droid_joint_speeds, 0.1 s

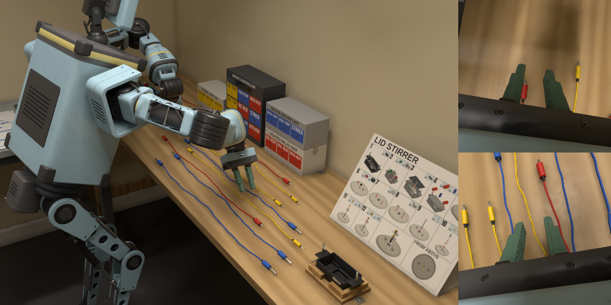R joints 125 82 -125 125 -124 100 -31, 326 -521 64, -12 -59 -80, -98 21 0, 28. L joints 126 0 -116 105 -86 99 -1, 391 73 96, 14 59 -80, 97 -23 0, 28. Torso joints 421. Base. Camera -667 -1618 970, 57 68 -47, 77 -64 0

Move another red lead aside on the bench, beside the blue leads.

[-0.06, 0.71, 0.09, -0.09, -0.48, -0.30, -0.76, 0.74, -0.21, -0.28, -0.05, -0.37, 0.08, 0.04, 0.17, 0.74, 0.000, 0.000, 0.000, 0.00]
